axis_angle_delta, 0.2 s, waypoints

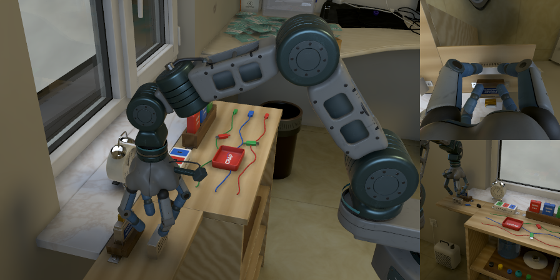R 521 -358 83, 0 0 -100, 100 -1 0, 50, tips 0 -34 157, 34 0 157, 0 35 157, -34 0 157. Camera 767 321 694, -41 -76 -50, -88 47 1

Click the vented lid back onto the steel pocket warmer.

position: 0.0 0.0 -0.9; rotation: 0.01 -0.01 1.00 1.5; gripper: 5.0; thumb: 0.0 0.0 0.0; index: 0.0 0.0 0.0; middle: 0.0 0.0 0.0; ring: 0.0 0.0 0.0
